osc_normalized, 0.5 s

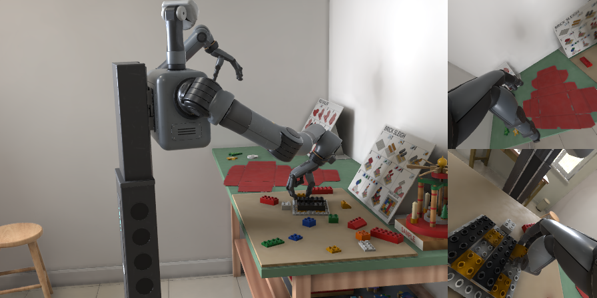R 489 -14 42, -1 1 -100, -95 32 1, 25, tips 17 25 123, 25 67 124, 6 66 124, -14 43 56. L 363 486 447, 0 0 -100, -100 0 0, 96, tips 17 13 122, 29 -106 123, 6 -107 125, -18 -107 121. Base. Camera -284 -1769 629, 26 94 -21, 96 -27 -3

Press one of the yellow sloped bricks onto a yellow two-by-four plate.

[0.000, -0.001, -0.092, 0.000, 0.000, 0.000, 0.79, 0.000, 0.000, 0.000, 0.000, 0.000, 0.000, 0.000, 0.000, 0.000, 0.000, 0.000, 0.000, 0.000, 0.000, 0.000, 0.000, 0.000, 0.000, -1.00, 0.000, 0.000, 0.000, 0.000, 0.000, 0.000, 0.000, 0.000, 0.000, 0.000, 0.000, 0.000, 0.000, 0.000, -0.001]
